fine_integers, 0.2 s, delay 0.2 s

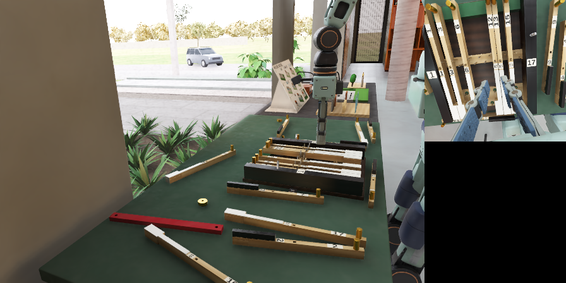R 341 169 96, 0 0 -100, 14 -99 0, 29. Base. Camera 234 1129 405, 42 -85 -32, -90 -43 -5
34141,16882,9578,-31300,-2185,53,2861,0,0,0

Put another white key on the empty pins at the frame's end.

35008,24181,9894,-29273,-11251,7,2862,-15,-2,1
